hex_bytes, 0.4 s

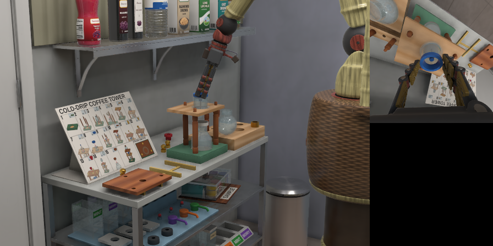R 67 392 2141, -34 94 2, -7 0 -100, 58. Base. Camera 657, 0 24 97, 100 0 0

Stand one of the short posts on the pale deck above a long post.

7FC8038018008008006AE800800800
